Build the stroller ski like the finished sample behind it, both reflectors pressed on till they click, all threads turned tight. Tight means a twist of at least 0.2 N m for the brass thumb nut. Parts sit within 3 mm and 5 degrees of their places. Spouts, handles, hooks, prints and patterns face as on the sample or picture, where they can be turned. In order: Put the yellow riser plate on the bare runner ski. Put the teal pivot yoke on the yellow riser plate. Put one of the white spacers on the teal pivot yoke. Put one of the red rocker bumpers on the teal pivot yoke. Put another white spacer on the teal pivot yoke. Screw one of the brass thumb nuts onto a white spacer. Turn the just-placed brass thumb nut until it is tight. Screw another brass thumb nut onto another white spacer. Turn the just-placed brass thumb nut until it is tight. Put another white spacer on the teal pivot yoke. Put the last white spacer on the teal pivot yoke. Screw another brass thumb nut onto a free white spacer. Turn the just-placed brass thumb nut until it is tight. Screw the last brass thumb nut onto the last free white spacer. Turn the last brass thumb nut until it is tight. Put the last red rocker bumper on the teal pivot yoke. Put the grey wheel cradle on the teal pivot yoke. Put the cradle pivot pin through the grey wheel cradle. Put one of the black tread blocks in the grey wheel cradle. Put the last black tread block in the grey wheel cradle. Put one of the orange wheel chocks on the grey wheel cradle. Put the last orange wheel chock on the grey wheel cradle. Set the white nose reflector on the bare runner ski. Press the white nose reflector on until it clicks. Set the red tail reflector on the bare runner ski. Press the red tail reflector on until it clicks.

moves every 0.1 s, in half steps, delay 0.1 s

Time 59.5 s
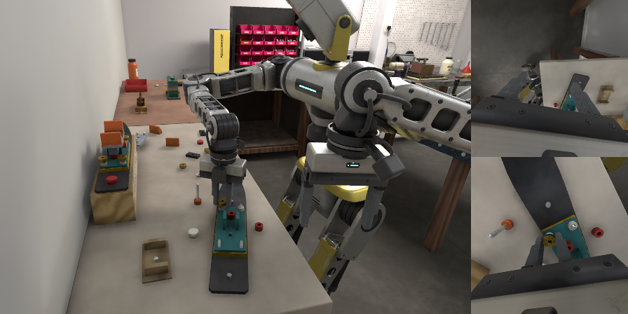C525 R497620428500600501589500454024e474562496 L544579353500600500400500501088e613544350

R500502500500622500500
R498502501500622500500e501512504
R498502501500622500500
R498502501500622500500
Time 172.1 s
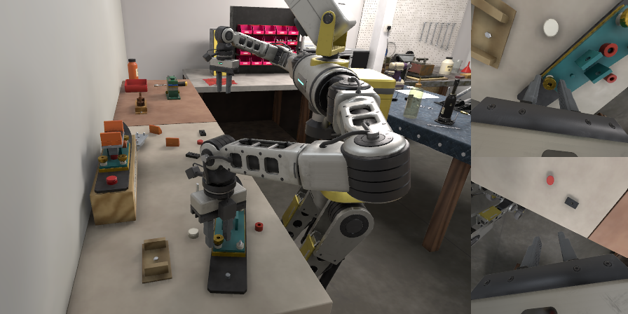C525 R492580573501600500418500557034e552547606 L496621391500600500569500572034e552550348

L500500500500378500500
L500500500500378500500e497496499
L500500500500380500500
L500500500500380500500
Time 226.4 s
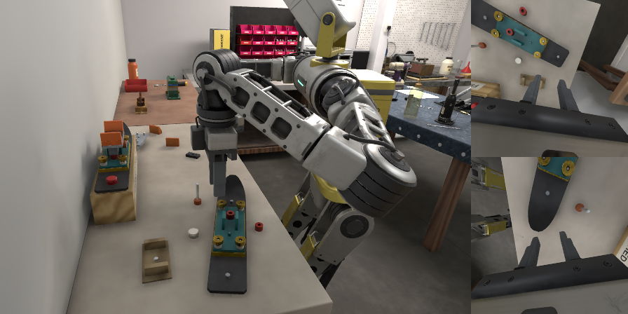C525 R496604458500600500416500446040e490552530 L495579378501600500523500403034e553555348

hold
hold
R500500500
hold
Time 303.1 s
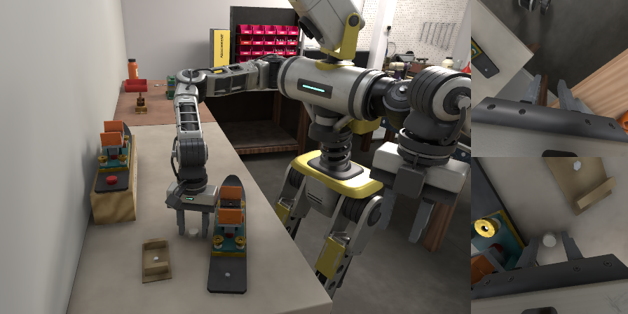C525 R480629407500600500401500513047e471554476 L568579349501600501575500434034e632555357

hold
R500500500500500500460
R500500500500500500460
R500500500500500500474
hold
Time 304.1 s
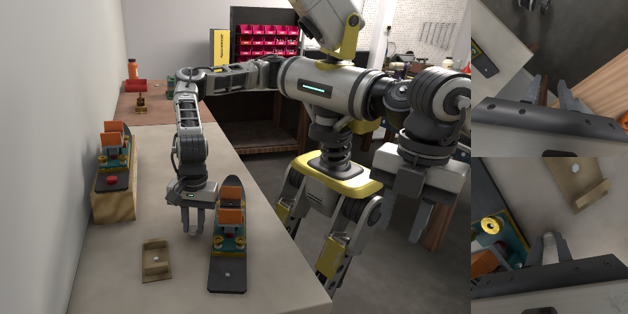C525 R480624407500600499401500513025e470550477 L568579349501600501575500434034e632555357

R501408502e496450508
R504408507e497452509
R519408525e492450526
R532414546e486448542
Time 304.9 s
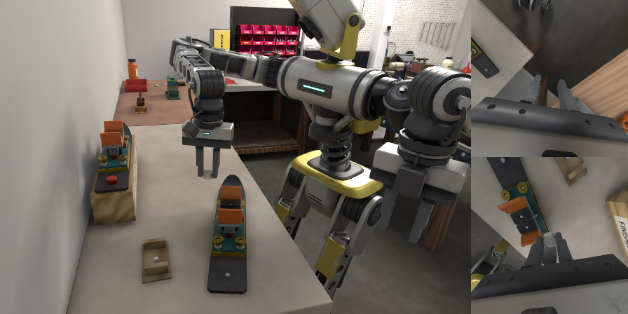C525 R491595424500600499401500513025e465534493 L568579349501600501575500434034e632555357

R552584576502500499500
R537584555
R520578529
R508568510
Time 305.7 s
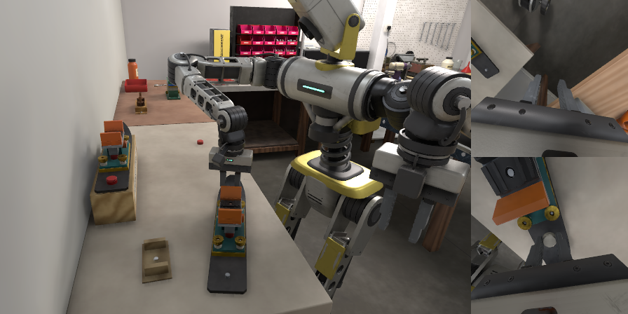C525 R502620439500600500401500513025e462545496 L568579349501600501575500434034e632555357

hold
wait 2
R505506509
R507514517e499500504
R506520513
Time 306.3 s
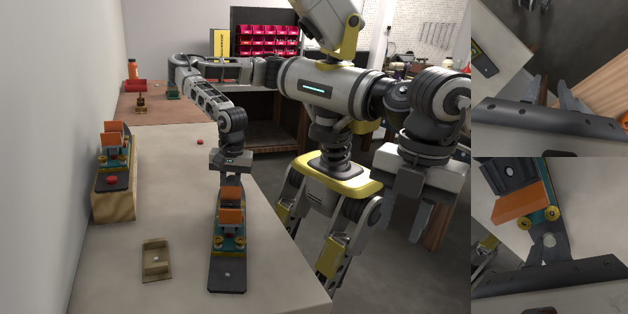C525 R502621440500600500401500513025e462546497 L568579349501600501575500434034e632555357

R503522503
R500522500
R500520500
R500514500
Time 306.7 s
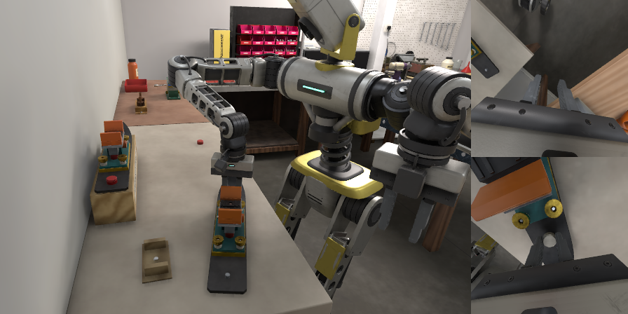C525 R503625441500600500401500513025e462548496 L568579349501600501575500434034e632555357

R500512500
hold
hold
R500502500500500500513
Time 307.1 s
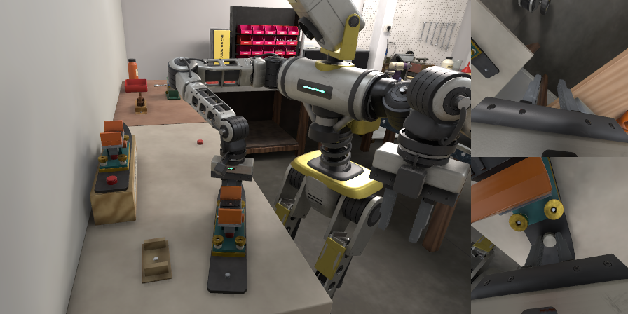C525 R503627441500600500401500513025e462549496 L568579349501600501575500434034e632555357

hold
hold
hold
R500492500
R500480500
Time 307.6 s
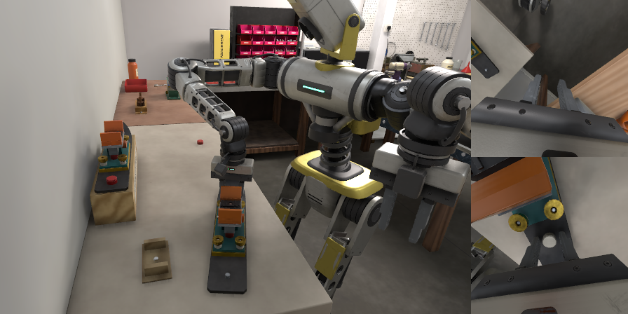C525 R503627441500600500401500513038e462548496 L568579349501600501575500434034e632555357

R501476502
R501484502
R500492500
hold
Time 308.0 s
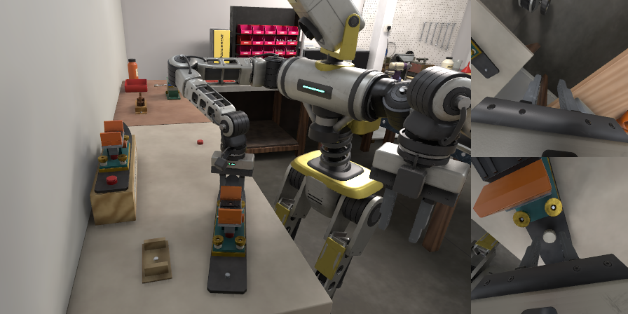C525 R503623441500600500401500513038e462547497 L568579349501600501575500434034e632555357

hold
R500500500500500500462
hold
hold
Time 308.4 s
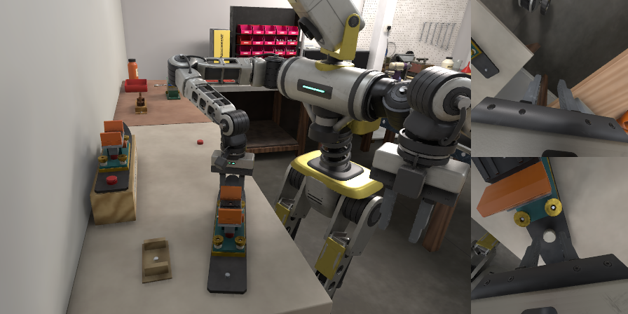C525 R503623441500600500401500513014e462547497 L568579349501600501575500434034e632555357

hold
hold
R500508500
R500516500
R500524500
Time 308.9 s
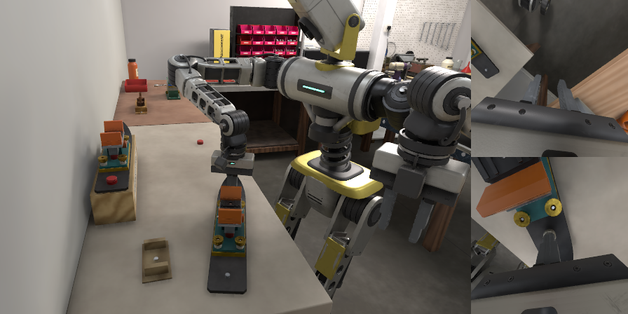C525 R503624441500600500401500513000e462547497 L568579349501600501575500434034e632555357

R500530500
R498536501
R498540501
R498540501
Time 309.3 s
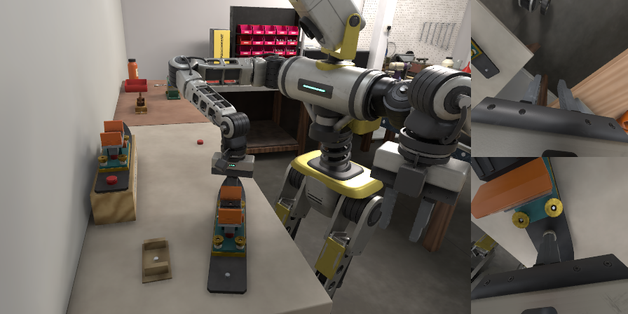C525 R503624441499600499401499513000e462548497 L568579350500600500575500434034e632555357

R498538501
R498528501
R498518501
R500502500
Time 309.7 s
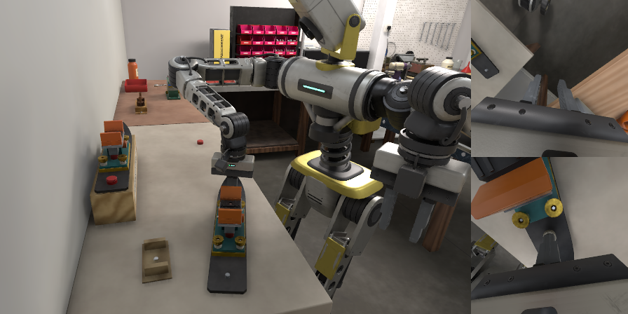C525 R503624441500600500401500513000e462548497 L568579349500600500575500434034e632555357

R500488500
R500486500e497486505
R500492500498500501538e499486503
hold
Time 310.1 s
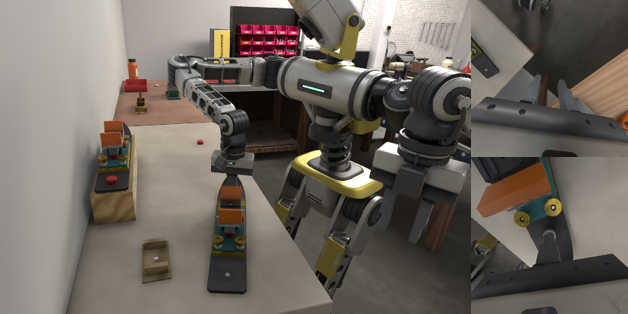C525 R503623441500600500401500513012e462546497 L568579349500600501575500434034e632554357

hold
hold
hold
R500510500
R500520500
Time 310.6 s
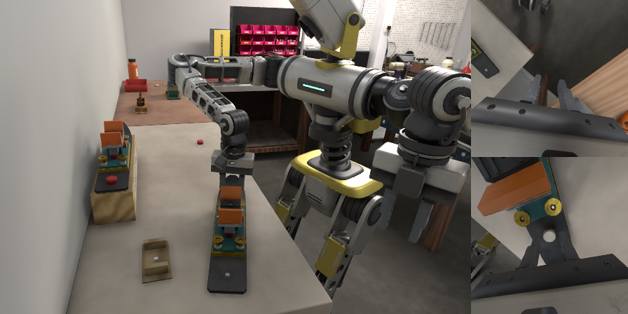C525 R503623441500600499401500513038e462546497 L568579349501600501575500434034e632554358

R500522500
R500518500
R500510500
hold
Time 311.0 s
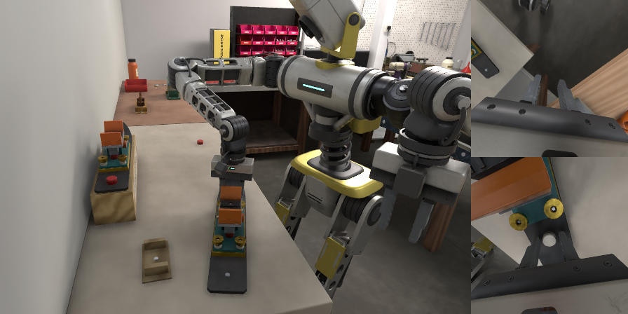C525 R503627441500600499401500513038e462548496 L568579349501600501575500434034e632554358

hold
R500500500500500500462
hold
hold
hold
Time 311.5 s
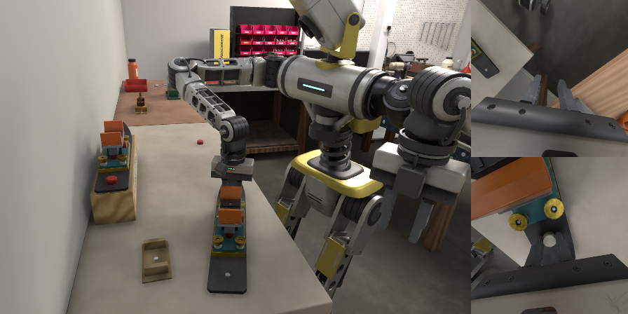C525 R503627441500600499401500513025e462549496 L568579349501600501575500434034e632554358

hold
R500494500
R500490500
R500488500
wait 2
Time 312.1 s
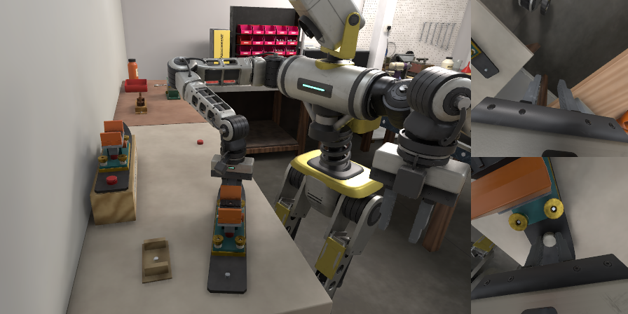C525 R503626441500600500401500513025e462548496 L568579349501600501575500434034e632554358

hold
R500502500
R500508500
R500506500
hold
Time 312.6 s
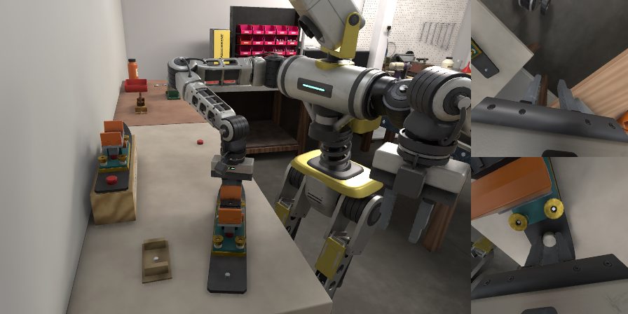C525 R503627441500600499401500513025e462549497 L568579349501600501575500434034e632554358

hold
R500500500502500499513
hold
hold
hold
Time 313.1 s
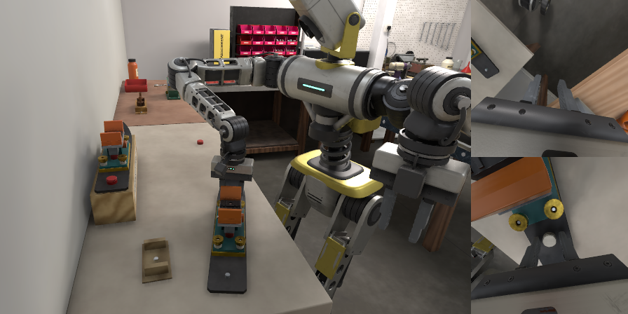C525 R503627441500600500401500513038e462549496 L568579349501600501575500434034e632554358

R500498500
R500484500
R497464505
R488442523502504499500
R477432545504510499500
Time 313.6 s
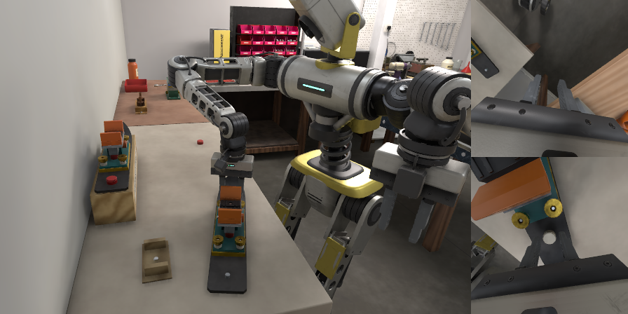C525 R502622442500600500401500513038e462545500 L568579349501600501575500434034e632554358

R462448571508516498500
R452472591510520499500e496478604
R445490602512522498500e503488615
R443498605511524496508e514500620
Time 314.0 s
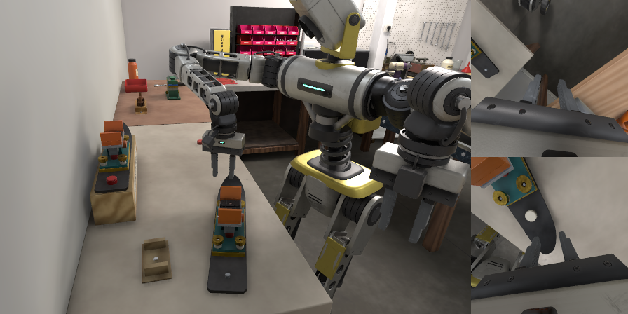C525 R494612459501600505403500525038e461540521 L568579349501600501575500434034e632555357

R447500608513524496500e522506621
R452502610513522496500e533510620
R456500611511522496500
R461500614511524496500
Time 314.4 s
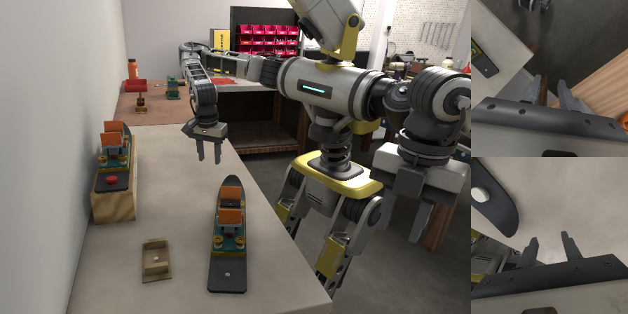C525 R483612482506599513409500542046e468542547 L568579349500600501575500434034e632555357

R466500616511524494500
R471500617511522494500
R474500620511522494500
R476500621513524494500
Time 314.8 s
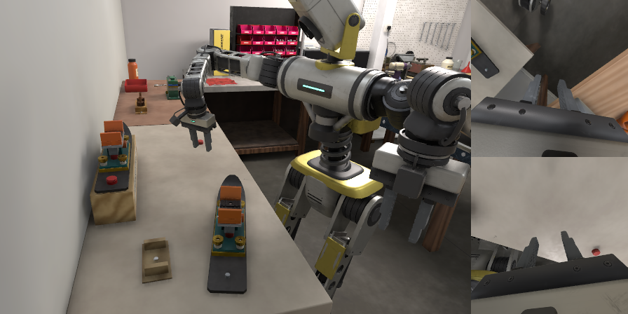C525 R476612507513597518418501557046e484548569 L568579349501600501575500434034e632555357

R479500623512524492500
R481502622510522492500e582530551
R481510622510522492500
R479520618510522492500
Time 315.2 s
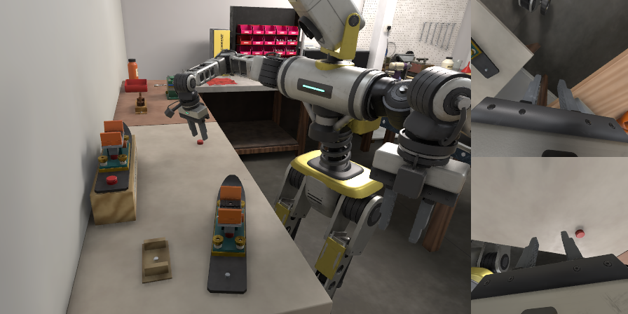C525 R472612532523595521429501570046e502554581 L568579349500600501575500434034e632555357

R480538601509518495500
R484550575507514496500
R489538544
R494518519502504499500
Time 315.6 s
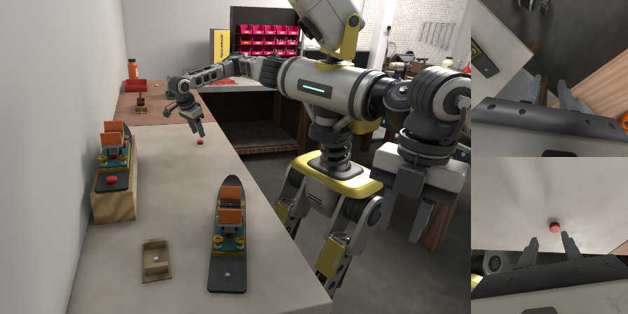C525 R468620551530593523439501579046e507554583 L568579349500600501575500434034e632555357

Re502508499
hold
hold
hold
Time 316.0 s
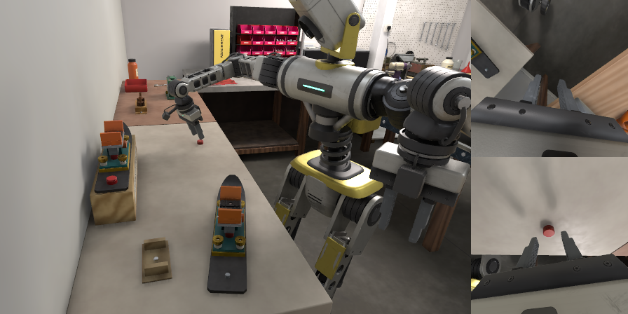C525 R468622553530593522439500580046e507555583 L568579349501600501575500434034e632554357

hold
R508512504501498502500
R516526510
R513532508
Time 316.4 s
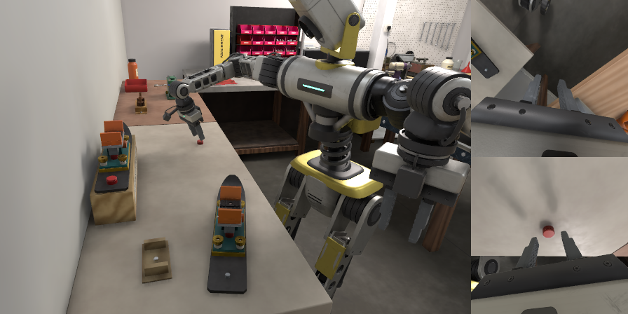C525 R470624554529593523439500579046e509555584 L568579349501600501575500434034e632554357

R506528504
R500518500
hold
hold
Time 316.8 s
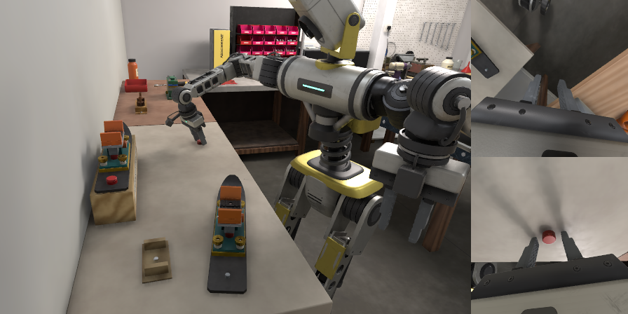C525 R470628554529593523439500579046e508554583 L568579349501600501575500434034e632554357

hold
R500500500500500500460
R500500500500500500460
R500500500500500500469
hold
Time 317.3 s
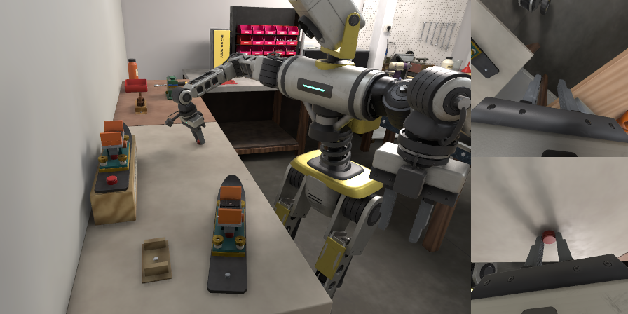C525 R470628554529593523439500579024e508554583 L568579349501600501575500434034e632554357

R501490491500502500500
R506474473500506500500
R510450446500510500500
R517426415500518500500
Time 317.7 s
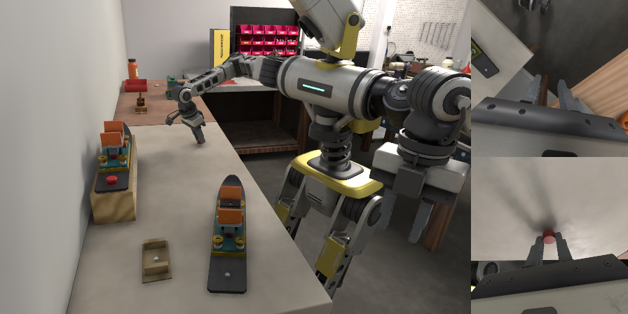C525 R471624550530593522441500581024e507554583 L568579349501600501575500434034e632554357

R520412395500522500500e456498481
R522408386499524498500e440492471
R521408384499524498500
R521408382499526498500
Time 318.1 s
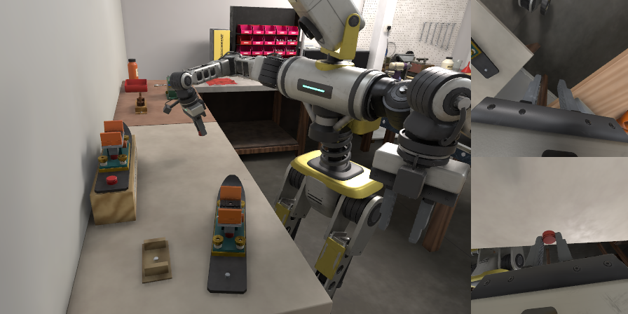C525 R475606528532593517454499589024e495552577 L568579349501600500575500434034e632555357

R522420381499526498500
R522442381499526498500
R522468381499524498500
R521488382497524499500e438460425
